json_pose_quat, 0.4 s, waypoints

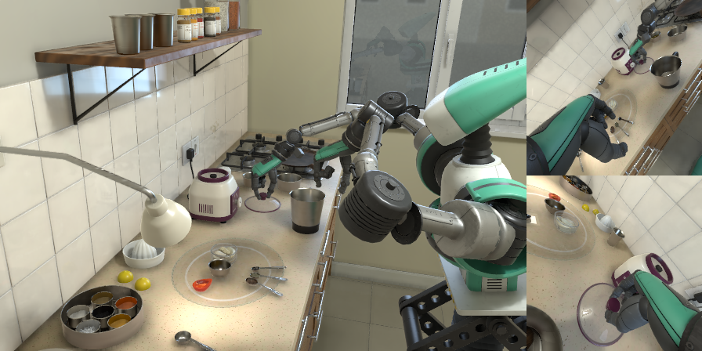R 602 -347 929, 0 0 -100, 89 45 0, 8, tips 14 29 124, 18 61 125, 7 44 70, -10 40 62, -21 40 55. L 379 -29 1111, 0 0 -100, -90 43 0, 32, tips 15 -15 125, 15 -79 126, 6 -43 74, -10 -40 66, -21 -39 60. Camera 371 1099 1558, 15 -92 -36, -99 -17 2
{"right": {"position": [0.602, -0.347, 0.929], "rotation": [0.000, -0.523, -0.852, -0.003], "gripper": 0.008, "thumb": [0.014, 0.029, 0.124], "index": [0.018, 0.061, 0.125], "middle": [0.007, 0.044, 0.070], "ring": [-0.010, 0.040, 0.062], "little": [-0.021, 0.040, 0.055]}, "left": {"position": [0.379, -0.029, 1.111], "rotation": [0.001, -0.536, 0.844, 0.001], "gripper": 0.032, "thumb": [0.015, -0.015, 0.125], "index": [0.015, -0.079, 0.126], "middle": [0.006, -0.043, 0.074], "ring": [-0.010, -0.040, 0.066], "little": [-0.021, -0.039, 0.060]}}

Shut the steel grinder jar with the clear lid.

{"right": {"position": [0.582, -0.344, 1.001], "rotation": [-0.001, -0.538, -0.843, 0.002], "gripper": 0.000, "thumb": [0.020, 0.059, 0.112], "index": [0.021, 0.033, 0.111], "middle": [0.007, 0.044, 0.065], "ring": [-0.010, 0.041, 0.057], "little": [-0.021, 0.040, 0.053]}, "left": {"middle": [0.006, -0.044, 0.074], "little": [-0.021, -0.039, 0.059]}}
